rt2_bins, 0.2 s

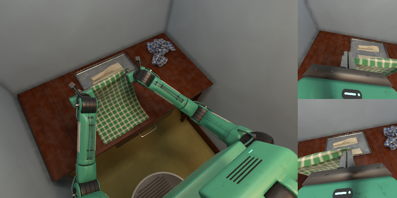R 788 -159 1104, 80 -1 -60, -1 -100 0, 2. L 787 152 1135, 80 -2 -60, -2 -100 0, 2. Base. Camera 204 204 1996, 35 -35 -87, -58 -81 9

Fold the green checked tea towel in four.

0 138 128 118 128 131 128 247 138 127 118 128 132 128 248 128 128 128
